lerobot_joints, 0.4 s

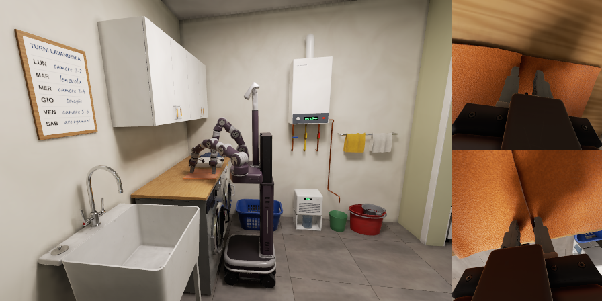R joints -4 21 13 133 -11 12 16, 335 -182 902, 2 -4 -100, -3 -100 4, 26. L joints -39 70 -4 51 -7 48 42, 559 -193 906, 26 -10 -96, -3 -99 10, 26. Torso joints 698. Base. Camera -42 1655 1484, 14 -97 -19, -99 -13 -3
{"right_j1.pos": -3.5, "right_j2.pos": 20.9, "right_j3.pos": 12.8, "right_j4.pos": 133.3, "right_j5.pos": -11.4, "right_j6.pos": 12.0, "right_j7.pos": 16.2, "right_grip.pos": 28, "left_j1.pos": -39.2, "left_j2.pos": 69.7, "left_j3.pos": -4.2, "left_j4.pos": 50.7, "left_j5.pos": -6.7, "left_j6.pos": 48.3, "left_j7.pos": 42.2, "left_grip.pos": 28, "t1.pos": 697.6, "forward.pos": 0.0, "left.pos": 0.0, "turn_left.pos": 0.0}

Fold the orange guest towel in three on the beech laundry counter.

{"right_j1.pos": 0.8, "right_j2.pos": 17.7, "right_j3.pos": 10.0, "right_j4.pos": 134.5, "right_j5.pos": -8.4, "right_j6.pos": 17.2, "right_j7.pos": 8.8, "right_grip.pos": 31, "left_j1.pos": -40.0, "left_j2.pos": 63.3, "left_j3.pos": -2.4, "left_j4.pos": 57.3, "left_j5.pos": -7.5, "left_j6.pos": 43.6, "left_j7.pos": 44.2, "left_grip.pos": 30, "t1.pos": 697.7, "forward.pos": -0.1, "left.pos": 0.1, "turn_left.pos": 0.0}
